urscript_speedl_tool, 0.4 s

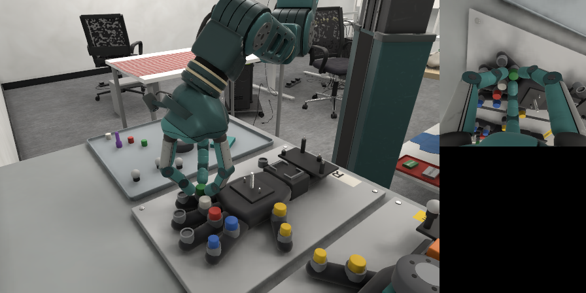R -38 272 387, 0 100 0, 90 0 43, 19, tips 0 -18 152, 16 9 152, -15 9 152. Base. Camera 332, -1 47 88, 100 3 0

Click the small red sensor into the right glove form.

speedl(in_tool([0.042, -0.008, -0.087, 0.00, 0.00, 0.09]), a=5)
rq_move(214)
set_thumb([0.000, -0.004, 0.001])
set_index([0.000, 0.000, 0.000])
set_middle([-0.005, 0.002, 0.001])
set_base([0.000, 0.000, 0.000])
